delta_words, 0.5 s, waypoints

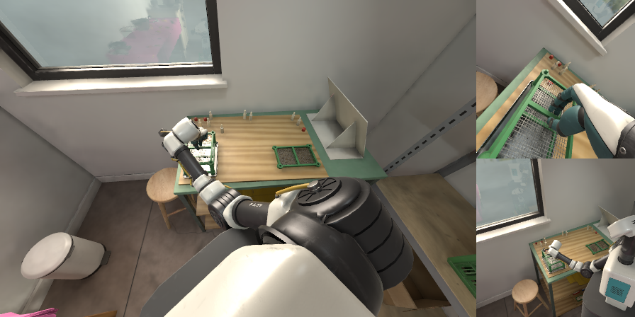R -193 580 533, 2 100 0, -2 0 100, 10, tips 16 33 124, 24 57 126, 7 58 126, -11 42 57, -22 41 52. Base. Head -40 52. Camera 705, 0 79 62, 100 0 0

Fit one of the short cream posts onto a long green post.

R right 40 up 38 away 7 ccw 8 tipleft 1 open 23t500489500i500514500m500513500r501498505l501497504 B500500500
